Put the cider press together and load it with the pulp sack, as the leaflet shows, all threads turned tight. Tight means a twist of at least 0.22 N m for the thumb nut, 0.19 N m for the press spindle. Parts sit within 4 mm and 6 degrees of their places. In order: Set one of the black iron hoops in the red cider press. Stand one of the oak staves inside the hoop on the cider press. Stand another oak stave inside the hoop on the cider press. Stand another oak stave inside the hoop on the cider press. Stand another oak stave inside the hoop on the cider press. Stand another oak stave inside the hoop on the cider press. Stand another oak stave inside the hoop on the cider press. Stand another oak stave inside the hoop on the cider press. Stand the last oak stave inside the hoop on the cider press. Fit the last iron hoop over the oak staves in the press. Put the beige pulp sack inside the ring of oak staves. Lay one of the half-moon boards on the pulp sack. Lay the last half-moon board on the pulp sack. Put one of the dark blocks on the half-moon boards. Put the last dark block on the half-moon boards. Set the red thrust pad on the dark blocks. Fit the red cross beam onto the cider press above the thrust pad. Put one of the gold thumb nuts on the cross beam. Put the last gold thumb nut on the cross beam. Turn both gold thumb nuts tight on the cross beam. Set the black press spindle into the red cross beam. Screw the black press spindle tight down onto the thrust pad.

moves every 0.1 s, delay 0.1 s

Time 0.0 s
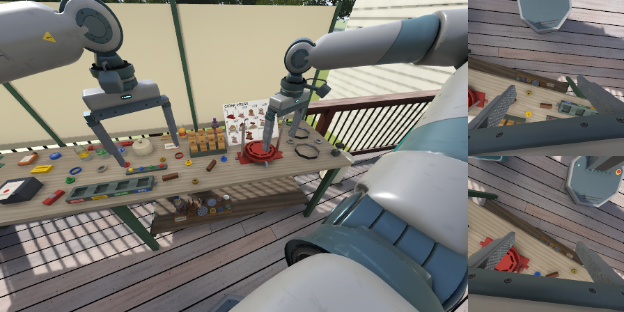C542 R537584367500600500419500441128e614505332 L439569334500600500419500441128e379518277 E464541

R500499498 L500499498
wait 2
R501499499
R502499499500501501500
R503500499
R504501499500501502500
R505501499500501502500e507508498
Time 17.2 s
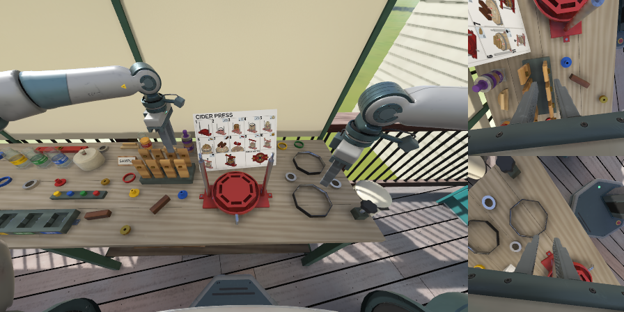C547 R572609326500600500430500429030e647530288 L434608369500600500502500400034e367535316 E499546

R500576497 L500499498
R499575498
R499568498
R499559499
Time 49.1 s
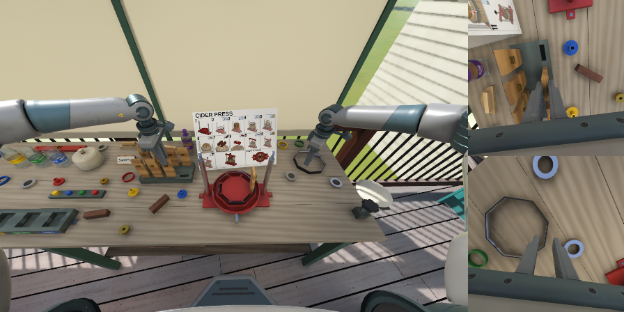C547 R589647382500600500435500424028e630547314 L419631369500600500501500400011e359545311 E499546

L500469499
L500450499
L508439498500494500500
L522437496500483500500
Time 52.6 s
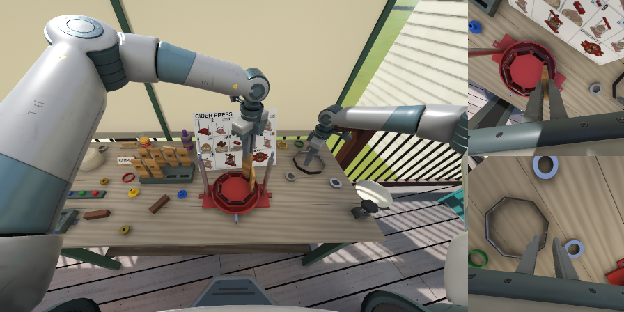C547 R589648382500600500435500424028e629547314 L509609358500600500570500572011e429519337 E499546

L499519499
L500525499
L499529499
L499528499
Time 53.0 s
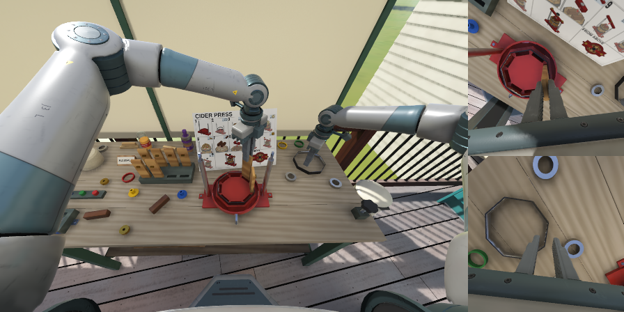C547 R589648382500600500435500424028e629547314 L509613358500600500570500572011e430522338 E499546

L499524499
L499517499
L499510499
hold
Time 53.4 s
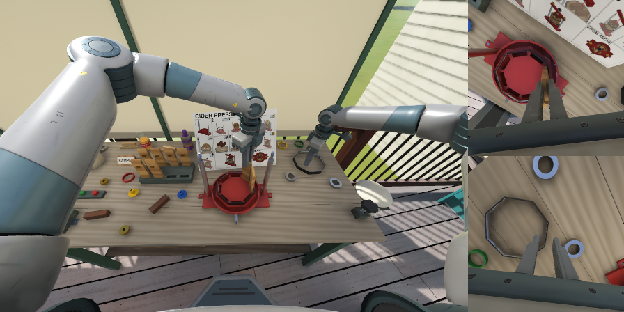C547 R589648382500600500435500424028e629547314 L509623358500600500570500572011e430527339 E499546

hold
hold
L499500499500500500515
hold
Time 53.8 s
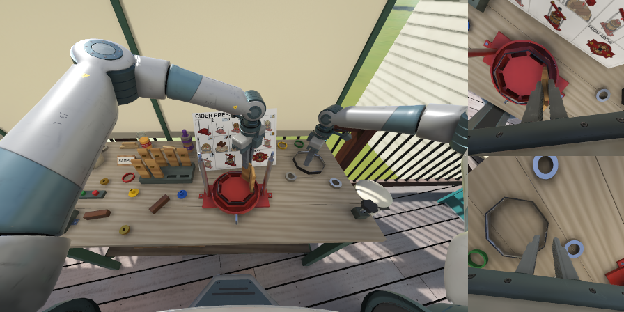C547 R589648382500600500435500424028e629547314 L509624358500600500570500572011e431528340 E499546

hold
hold
hold
hold
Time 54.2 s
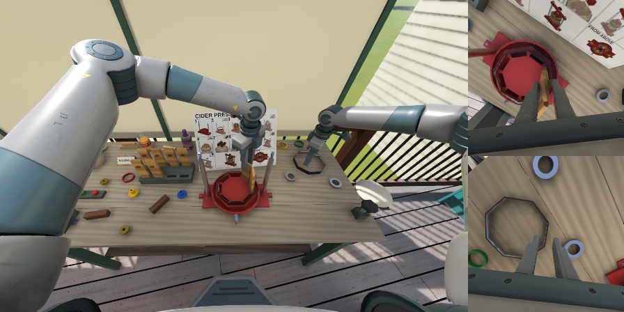C547 R589648382500600500435500424028e629547314 L509624358500600500570500572026e431528340 E499546

L499494499
L499485499
L499469499
L499450498
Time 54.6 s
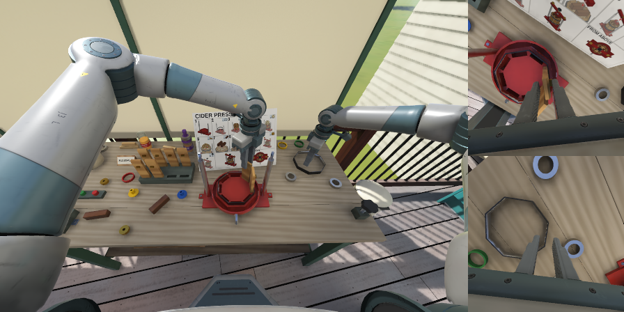C547 R589648382500600500435500424028e629547314 L509622358500600500570500572026e430527339 E499546

L490441499500505500500
L475443501500515500500
L455460503500527501500
L438483504500538500500
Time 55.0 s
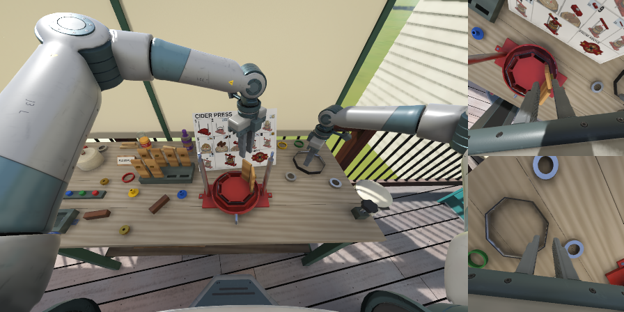C547 R589648382500600500435500424028e629547314 L505605358500600500576500566026e426519337 E499546

L426501505500545500503e435512490
L422512506500549500500
L420514506500551501500
L421515506500551501500
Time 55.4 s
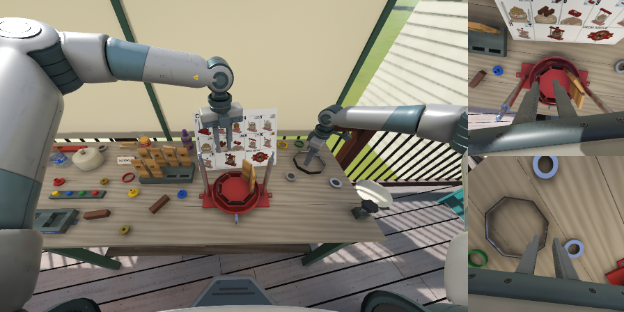C547 R589648382500600500435500424028e629547314 L483604361501600500597499522029e406520333 E499546

L421515505500551501500
L420516506500551501500e438522474
L419515506500551501503e441521471
L419516506500551500500e444520468
